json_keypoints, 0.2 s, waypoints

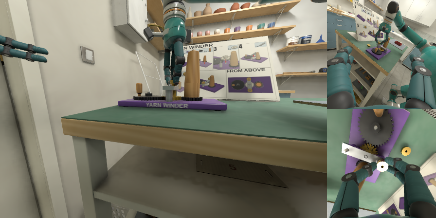R 514 -13 72, 0 -1 -100, 97 25 0, 18, tips 0 -18 145, 12 15 146, -12 19 146. L 407 315 156, 33 -94 -7, -88 -33 33, 126, tips 0 75 145, 12 -74 147, -12 -74 147. Base. Camera 182 4 43, 98 4 -18, 4 -100 0
{"right": {"points": [514.4, -11.7, 192.2, 496.1, -17.5, 72.3, 532.6, -8.0, 72.2], "thumb": [0.0, -18.0, 144.9], "index": [11.5, 15.1, 146.2], "middle": [-11.5, 18.6, 146.4]}, "left": {"points": [367.5, 428.1, 164.5, 342.6, 290.8, 180.4, 471.5, 339.5, 132.0], "thumb": [0.0, 75.1, 145.4], "index": [11.5, -74.1, 146.5], "middle": [-11.5, -74.1, 146.5]}, "base": [0.0, 0.0, 0.000]}

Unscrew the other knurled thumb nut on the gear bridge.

{"right": {"points": [515.3, -12.6, 192.4, 495.8, -18.7, 72.4, 535.1, -8.8, 72.3], "thumb": [0.0, -19.9, 145.1], "index": [11.5, 17.3, 146.2], "middle": [-11.5, 20.7, 146.5]}, "left": {"points": [367.5, 427.9, 164.5, 342.5, 290.5, 180.4, 471.5, 339.2, 131.9]}, "base": [-0.2, 0.0, 0.000]}
